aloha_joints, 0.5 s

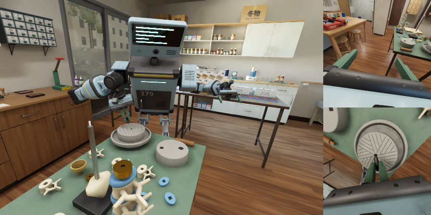R joints 103 36 -59 111 -90 100 54, 471 -122 130, -7 25 -96, 29 -92 -26, 11. L joints -33 18 82 131 -51 50 -64, 239 528 184, 95 -17 -26, -21 -97 -11, 110. Torso joints 305. Base. Camera 1183 54 449, -94 1 -33, -1 100 4
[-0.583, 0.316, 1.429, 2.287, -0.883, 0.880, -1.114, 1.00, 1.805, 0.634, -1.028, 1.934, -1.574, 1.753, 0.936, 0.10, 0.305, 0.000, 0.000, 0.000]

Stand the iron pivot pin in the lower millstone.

[-0.583, 0.316, 1.431, 2.287, -0.882, 0.880, -1.113, 1.00, 1.845, 0.586, -1.082, 1.708, -1.358, 1.776, 1.097, 0.00, 0.304, 0.000, 0.000, 0.000]
